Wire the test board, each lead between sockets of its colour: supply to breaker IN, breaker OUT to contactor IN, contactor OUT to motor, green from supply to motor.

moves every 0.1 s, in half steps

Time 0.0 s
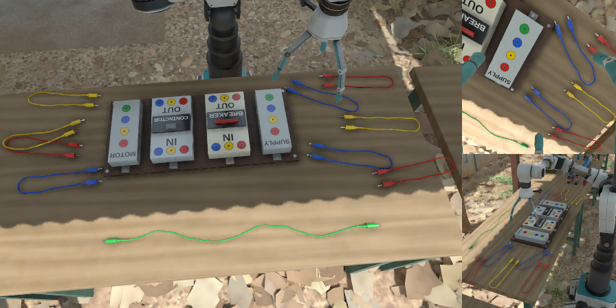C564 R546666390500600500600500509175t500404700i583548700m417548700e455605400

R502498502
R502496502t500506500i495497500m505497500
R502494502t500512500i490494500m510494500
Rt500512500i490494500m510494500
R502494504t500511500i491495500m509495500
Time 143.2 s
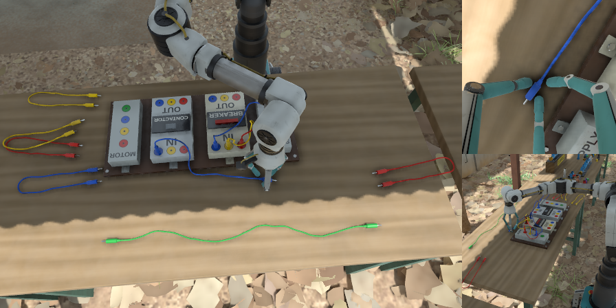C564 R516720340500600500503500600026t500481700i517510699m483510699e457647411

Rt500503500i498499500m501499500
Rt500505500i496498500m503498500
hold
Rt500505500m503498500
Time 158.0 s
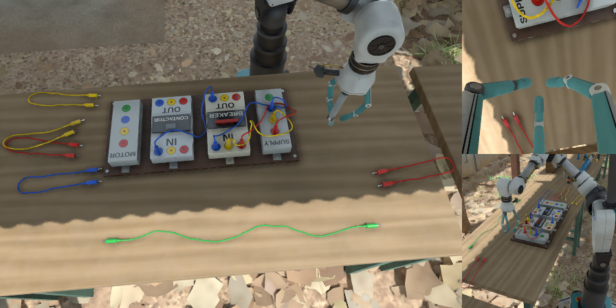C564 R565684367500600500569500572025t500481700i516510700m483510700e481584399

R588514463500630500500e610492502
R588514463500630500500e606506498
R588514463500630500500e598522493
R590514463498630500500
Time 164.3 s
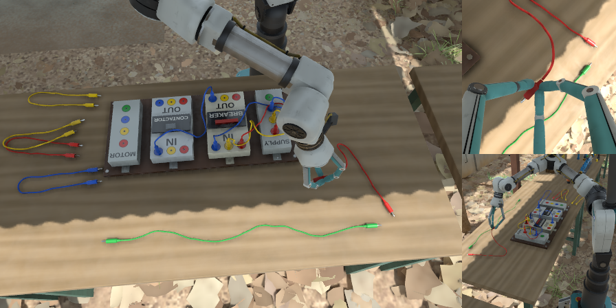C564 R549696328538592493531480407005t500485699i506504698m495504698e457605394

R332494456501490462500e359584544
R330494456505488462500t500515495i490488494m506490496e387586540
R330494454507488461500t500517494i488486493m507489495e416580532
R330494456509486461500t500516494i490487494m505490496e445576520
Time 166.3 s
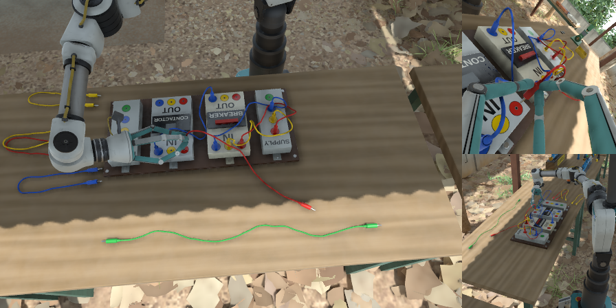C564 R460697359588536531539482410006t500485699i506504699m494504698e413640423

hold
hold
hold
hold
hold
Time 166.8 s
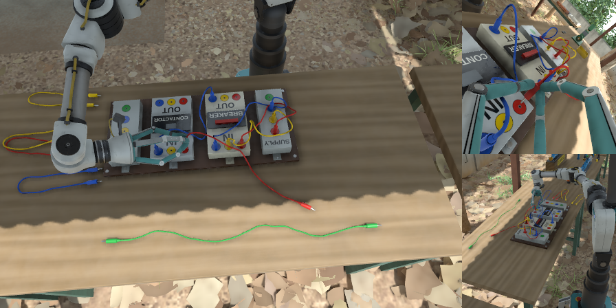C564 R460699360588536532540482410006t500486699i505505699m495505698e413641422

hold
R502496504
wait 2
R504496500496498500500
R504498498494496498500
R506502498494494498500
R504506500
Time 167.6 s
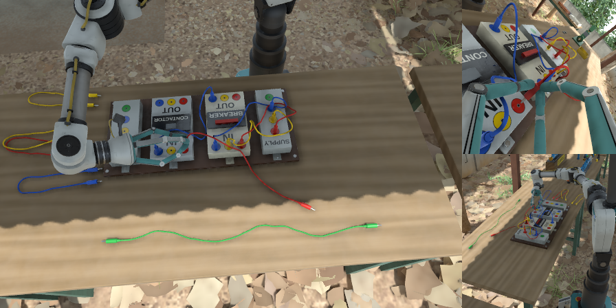C564 R460699359588536532541480411006t500486699i505505699m495505698e414641421

R504508502
R502510504
R502508504
R500508504
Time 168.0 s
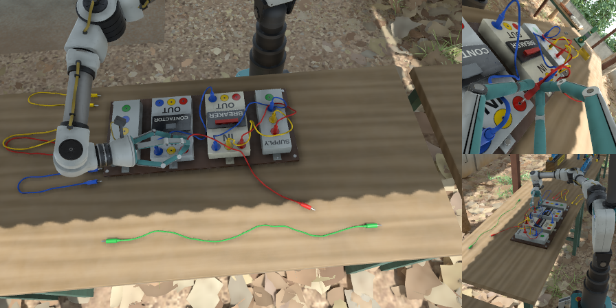C564 R460701359587536533542479412006t500486699i505505699m495505698e415641420

R496504500
R490500499
R486498497
R484498497
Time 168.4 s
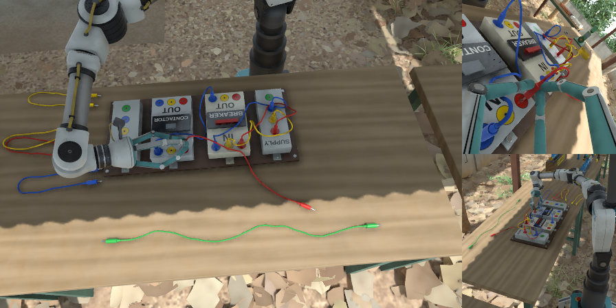C564 R459701358587536533542479412006t500486699i505505699m495505698e416642419

R486502499t500513496i488491494m510492495
R490504499t500514495i486489493m512490494
R494506502t500516495i484488492m514489493
R498510502
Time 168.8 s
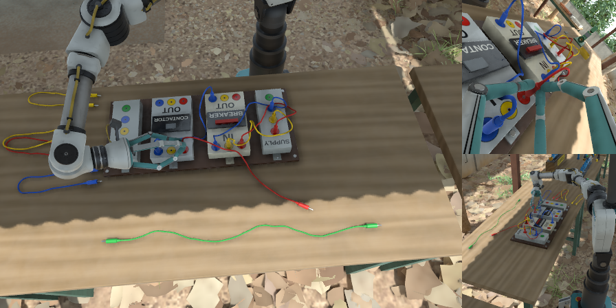C564 R457702358587536533542479412006t500486699i506506698m496505698e417643417

R500508502
R502508504
R502506504
R502504504
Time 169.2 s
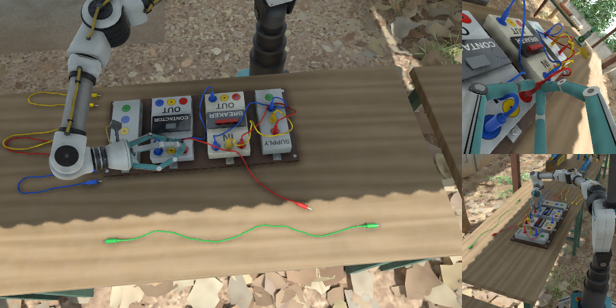C564 R457703358587536533542479412005t500487699i506506699m497505698e417643417

hold
hold
R504498504
R504492504498500504500t500511496i490492495m507493496
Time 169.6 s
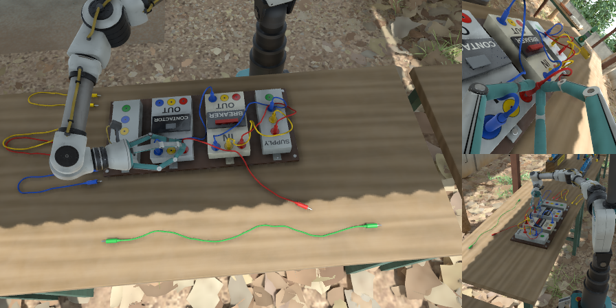C564 R457703358587536533542479412005t500487699i506506699m497505698e418643417

R506486506495502520500t500502499i501498499m496499500
R509478509489506541500t500496501i509503501m489504502
R511470513483510563500t500495501i510503501m488504502
R515464515478514578500i511503501m490504501
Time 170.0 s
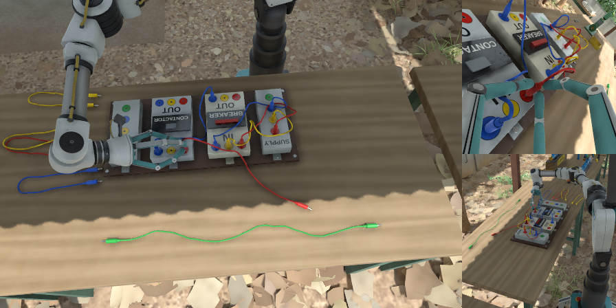C564 R457702358581550530543483411018t500483700i513508699m487508699e411639425

R519464515473516592500i504501501m496502501
R525466514470518605500m499500500
R527468514468518609500i499500500m501500500
R529472512468518607500
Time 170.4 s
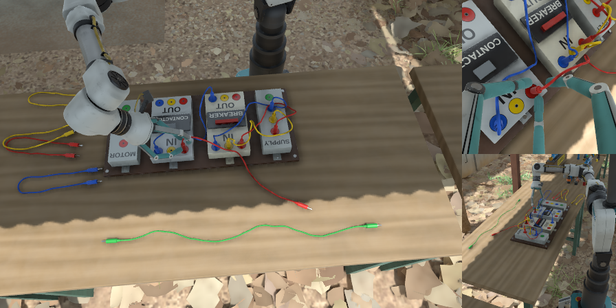C564 R458701359552583519543493410025t500481700i517509700m483509700e404636438

R527478508469516593500
R523486506475514574500t500502500
R514492505482510549500t500506500i496497500m505497500
hold
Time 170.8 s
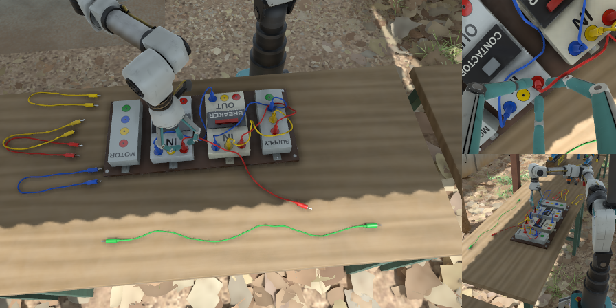C564 R459699359505600502536500407021t500484700i515509699m485509700e405635435

Rt500502500i500499500m501499500
Rt500506498i494496498m506496498
R502498504500500502500t500504500i498499500m503498500
Rt500503500i497498500m504498500
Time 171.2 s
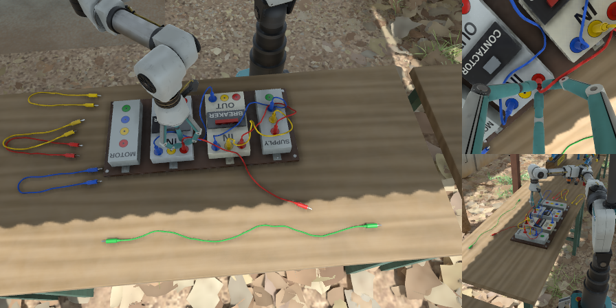C564 R458699359500600500535500406007t500491699i509505698m491505699e406635434

Rm501500500
Rt500508497i490495496m509495496
R500500502t500514495i483491493m517490493
R500504502t500511496i487493495m513492495
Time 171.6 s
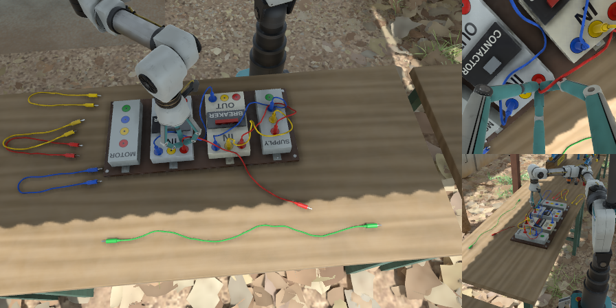C564 R458699359500600500535500406002t500493699i506504698m493504698e406635434

R500512502
R500522504t500509496i490494496m511493495
R500530504i489494496m512493495
R500534504t500510496i488493495m513492495
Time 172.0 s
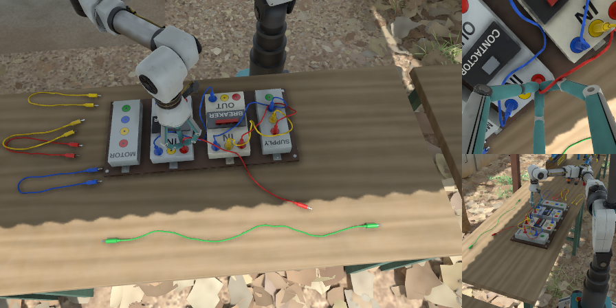C564 R458700359500600500535500406001t500494698i506504698m494504698e406635434

R500534506t500514495i483490493m518489493
Ri482490492
hold
hold
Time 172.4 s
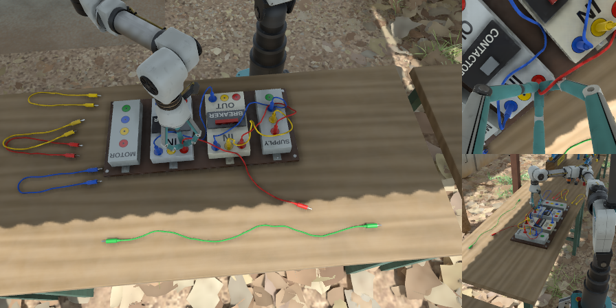C564 R458702359500600499535499406001t500494698i506503697m494504697e405636435

R502520504
R502508504t500512496i485492494m516491494
R504492504t500504499i494497498m507496498
R504468504500500500500t500491501i507505501m493504501
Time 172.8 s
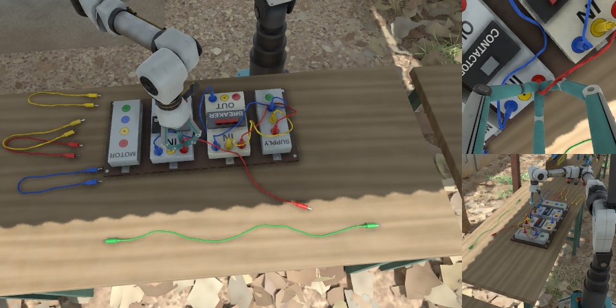C564 R458701359500600500535500406002t500493698i507503698m493504698e406636434

R504440504t500488502i510507502m490506502
R504408506t500487502i511507502m489506502
R504386506t500494500i506503501m495503501
R504386504t500499500
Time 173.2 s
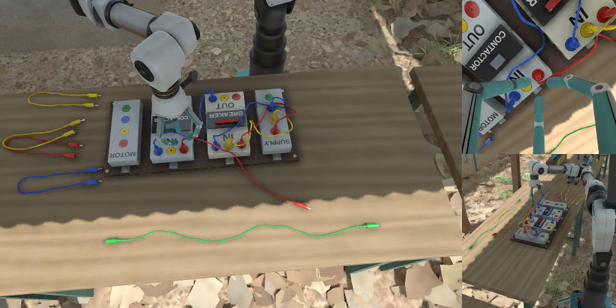C564 R459689359500600499535499406027t500480699i517510699m483510700e406634434

R502396504
R500426504t500501500i499500500
R500456504
hold
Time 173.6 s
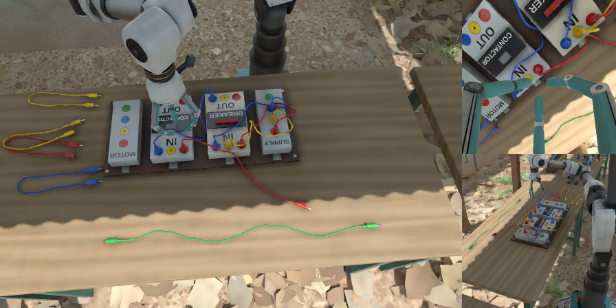C564 R459678359500600499535499406026t500481699i516510699m483510700e407633432

hold
hold
hold
B499499501
B496494506
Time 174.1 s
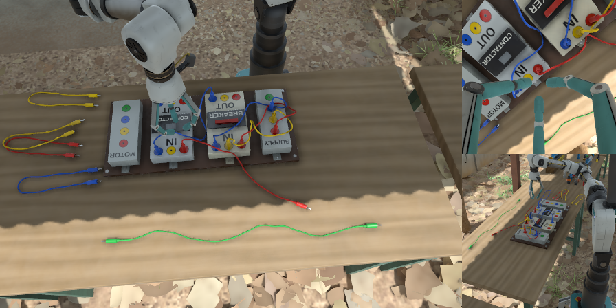C564 R459678359500600499535499406026t500481699i516510699m483510700e407632431

B492487513
B489479520
B485471526
B481464532
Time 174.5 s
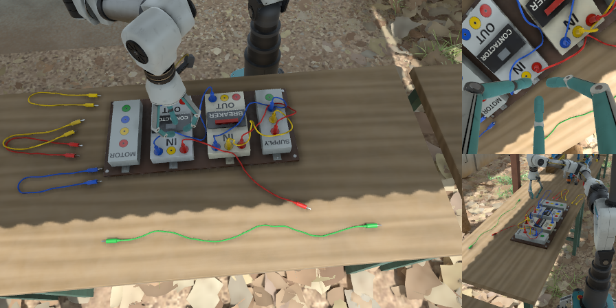C564 R458677357499600499540499408026t500481699i516510699m483510700e403633426

B478459537
B475454543
B473449548
B471444552
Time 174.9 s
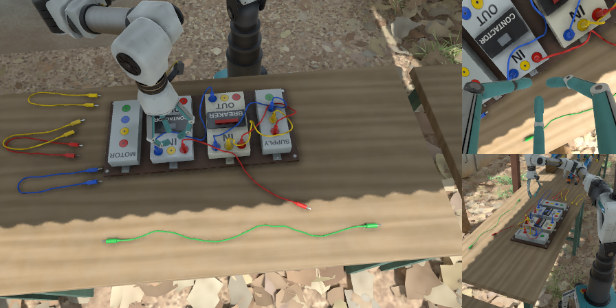C564 R455678352500600499551499414026t500481699i516510699m483510700e392633414

B470440555
B468437557
B467435559
B466433561
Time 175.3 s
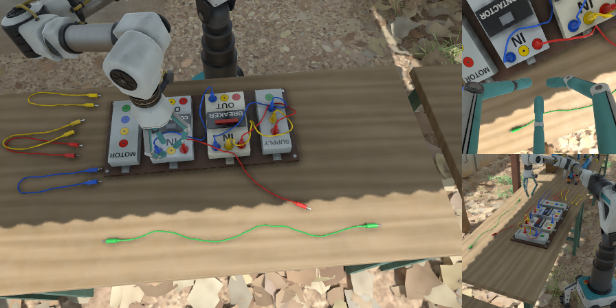C564 R453678345500600499562499422026t500481699i516510699m483510700e381633395

B466433561
B466434561
B467436559
B469438557
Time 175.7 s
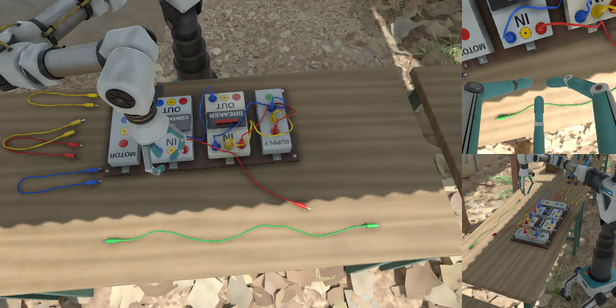C564 R452678335500600499576499436026t500481699i516510699m483510700e372632372

B470441554
B472444551
B473449547
B476454542
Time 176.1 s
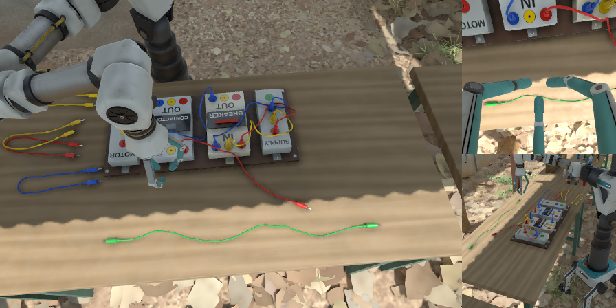C564 R453678327500600499585499448026t500481699i516510699m483510700e368632352

B479460537
B482467531
B486474525
B489481518
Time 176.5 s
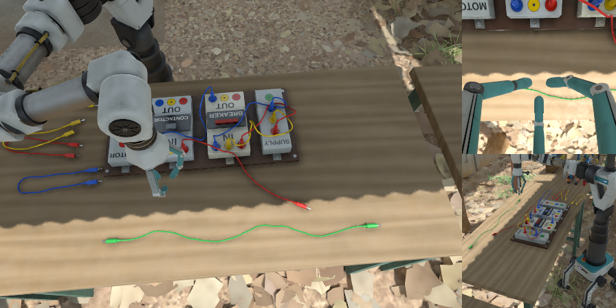C564 R453678322500600499590499456026t500481699i516510699m483510700e368632340

B493488511
B497495505
hold
hold
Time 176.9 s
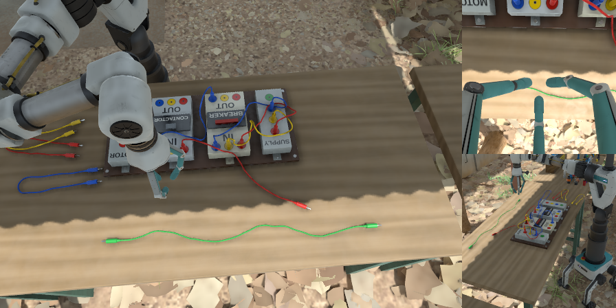C564 R454678322500600499591499458026t500481699i516510699m483510700e368632337

hold
hold
hold
hold
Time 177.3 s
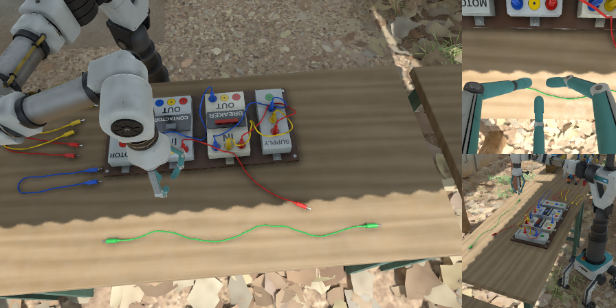C564 R454678322500600499591499458026t500481699i516510699m483510700e367632337

hold
hold
hold
R530502502500488500500
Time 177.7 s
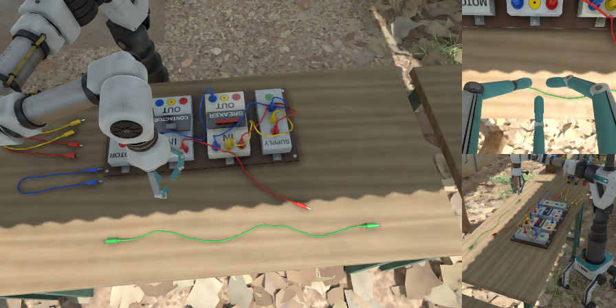C564 R454678322500600499591499458026t500481699i516510699m483510700e367632337

R564510501500474500500
R604516500500454500500
R630522498500436500500
R642524500498422500500
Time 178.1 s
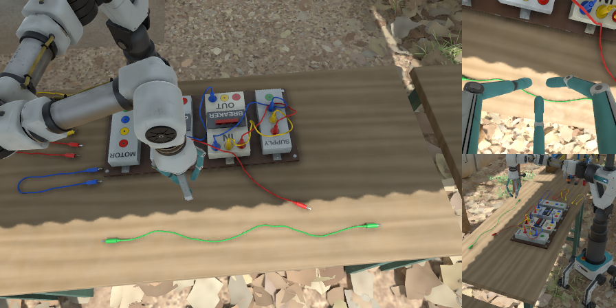C564 R466680321500600500597500475026t500481699i516510699m483510700e379632334

R646524499498410500500e636500492
R646524499498404500500e636498500
R644522499500400500500
R642522500500398500500
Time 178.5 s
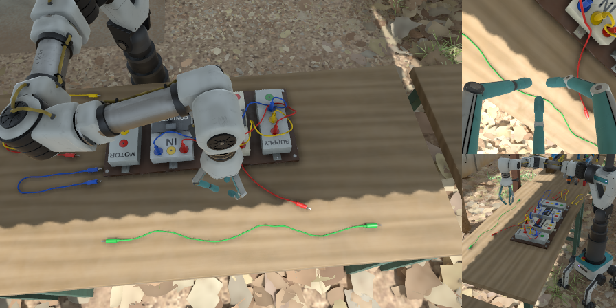C564 R491685320500600500595500530026t500481699i516510699m483510700e400632333

R638524500500398500500
R640528500498398498500
R640532500498400498500
R638544500498404498500e640508552
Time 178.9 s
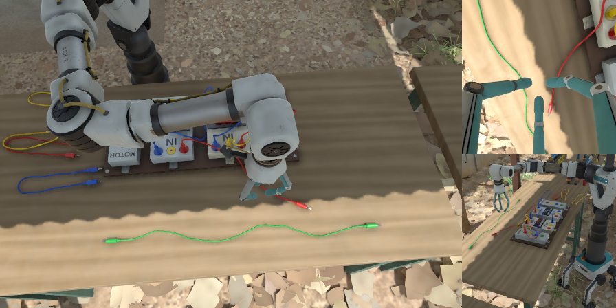C564 R513689319499600500567500574026t500481699i516510699m483510700e422632337

R632558500498410498500
R610572500498424498500
R586584502498440498500
R560584502498460498500
